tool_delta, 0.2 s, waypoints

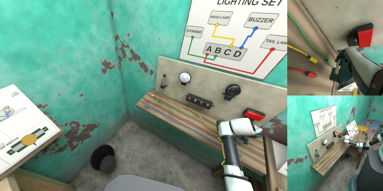R 587 609 274, 40 85 -35, 71 -5 71, 11, tips 17 28 106, 18 64 108, 6 44 74, -10 41 66, -21 39 60. Base. Head 13 41. Camera 649, -1 68 73, 100 1 0

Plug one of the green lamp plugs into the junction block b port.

R500500500498499501490t501505498i501495497m500500499r500500499l500500499 B499501501 E500500
